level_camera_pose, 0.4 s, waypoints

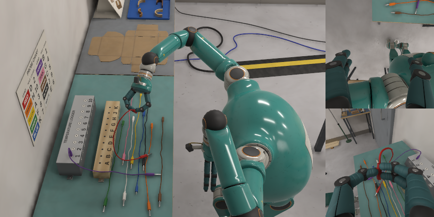R -117 1157 1209, -28 53 -80, -94 4 35, 3, tips 0 -12 130, 12 7 131, -12 9 131. L 160 1099 862, 0 100 0, 4 -1 100, 126, tips 0 75 145, 12 -74 147, -12 -74 147. Base. Camera 1449, 0 69 73, 100 0 0
R471789552472553420406504535003t500500500i500500500m500500500 L540775466500600500504499600126t500500500i500500500m500500500 B500500500

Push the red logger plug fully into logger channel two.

R440811554444525421418499558000t500519485i500484489m500483488
